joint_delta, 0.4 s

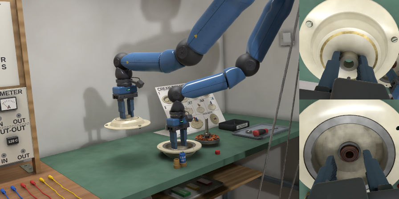R joints -28 21 56 0 -77 47, 493 -1 45, 0 0 -100, -33 -94 0, 48. L joints -7 39 54 0 -93 -13, 653 150 200, 0 0 -100, -33 -95 0, 32. Torso joints 838. Base. Camera -133 1207 438, 53 -84 -14, -85 -53 -6

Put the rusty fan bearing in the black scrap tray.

R500517432500553500500 L500498506500496500468
